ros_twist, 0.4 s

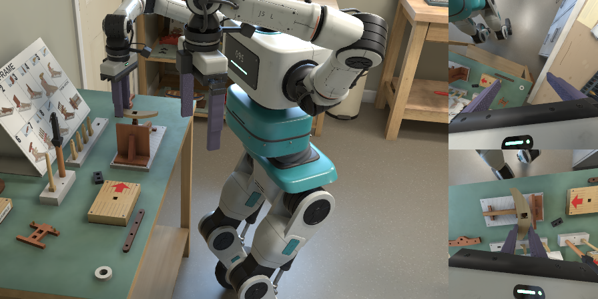R 436 -186 155, 0 1 -100, 71 71 0, 28. L 408 345 379, 0 0 -100, 0 100 0, 128. Base. Camera 742 1130 864, -38 -76 -53, -91 42 6

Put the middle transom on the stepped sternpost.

right_twist: {linear: {x: 0.000, y: 0.001, z: -0.025}, angular: {x: 0.00, y: 0.00, z: 0.00}}
right_gripper: {position: 0.000}
left_twist: {linear: {x: 0.000, y: 0.000, z: 0.000}, angular: {x: 0.00, y: 0.00, z: 0.00}}
left_gripper: {position: 0.128}
cmd_vel: {linear: {x: 0.000, y: 0.000}, angular: {z: 0.000}}
